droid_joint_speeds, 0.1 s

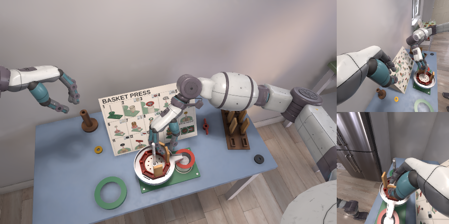R joints 92 37 -68 104 111 -69 -8, 565 44 223, -54 14 -83, 22 98 2, 17, tips 22 39 153, 30 77 154, 6 77 154. L joints 127 58 -84 81 131 -80 -28, 737 294 463, -26 -24 -94, -50 86 -8, 16, tips 22 -40 153, 30 -76 155, 6 -76 154. Torso joints 442. Base. Camera 248 231 1018, 48 -28 -83, -48 -88 3

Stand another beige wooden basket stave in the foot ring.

[0.11, 0.00, 0.10, 0.03, 0.08, -0.11, 0.12, 0.85, 0.000, 0.000, 0.000, 0.000, 0.000, 0.000, 0.000, 0.000, 0.000, 0.00, -0.01, 0.00, -0.01, 0.00, 0.00, 0.00, 0.86, 0.000, 0.000, 0.000, 0.000, 0.000, 0.000, 0.000, 0.000, 0.000, 0.000, 0.000, 0.000, 0.00]
